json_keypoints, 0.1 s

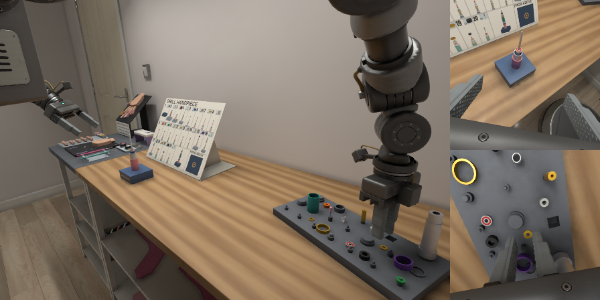R 268 -754 63, 0 0 -100, 63 -78 0, 22. L 542 129 211, 13 -72 -68, -98 -18 0, 110. Camera -221 -543 390, 93 21 -31, 20 -98 -5
{"right": {"points": [267.6, -754.7, 183.3, 254.6, -738.1, 63.3, 280.7, -770.4, 63.2]}, "left": {"points": [525.6, 216.1, 291.8, 477.8, 117.5, 210.4, 605.6, 140.9, 210.8]}}

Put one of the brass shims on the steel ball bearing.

{"right": {"points": [265.1, -760.8, 175.0, 252.2, -744.9, 55.0, 278.4, -777.2, 55.1]}, "left": {"points": [525.7, 216.6, 291.5, 477.9, 118.0, 210.1, 605.8, 141.4, 210.5]}}
